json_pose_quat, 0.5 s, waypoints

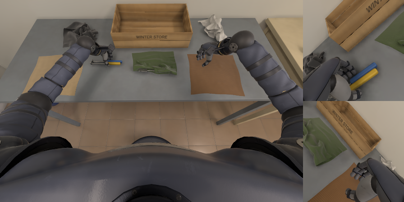R 565 -269 103, 0 0 -100, 94 33 0, 32, tips 15 23 124, 21 71 125, 4 70 125, -12 71 122, -28 73 109. L 641 266 19, -7 0 -100, -100 6 7, 40, tips 14 -19 124, 21 -75 125, 4 -75 125, -12 -73 122, -28 -76 110. Base. Head 0 66. Camera 110 0 597, 41 0 -91, 0 -100 0
{"right": {"position": [0.565, -0.269, 0.103], "rotation": [0.001, 0.578, 0.816, -0.002], "gripper": 0.032, "thumb": [0.015, 0.023, 0.124], "index": [0.021, 0.071, 0.125], "middle": [0.004, 0.070, 0.125], "ring": [-0.012, 0.071, 0.122], "little": [-0.028, 0.073, 0.109]}, "left": {"position": [0.641, 0.266, 0.019], "rotation": [0.025, 0.685, -0.728, -0.021], "gripper": 0.040, "thumb": [0.014, -0.019, 0.124], "index": [0.021, -0.075, 0.125], "middle": [0.004, -0.075, 0.125], "ring": [-0.012, -0.073, 0.122], "little": [-0.028, -0.076, 0.110]}, "base": [0.000, 0.000, 0.000], "head": [0.001, 1.150]}

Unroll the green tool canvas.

{"right": {"position": [0.568, -0.258, 0.102], "gripper": 0.034, "thumb": [0.015, 0.022, 0.124], "index": [0.021, 0.072, 0.125], "middle": [0.004, 0.072, 0.125], "ring": [-0.012, 0.072, 0.122], "little": [-0.027, 0.074, 0.109]}, "left": {"position": [0.641, 0.265, 0.033], "rotation": [0.022, 0.685, -0.728, -0.018], "gripper": 0.042, "thumb": [0.015, -0.018, 0.124], "index": [0.021, -0.076, 0.125], "middle": [0.004, -0.076, 0.125], "ring": [-0.012, -0.075, 0.122], "little": [-0.028, -0.078, 0.110]}}
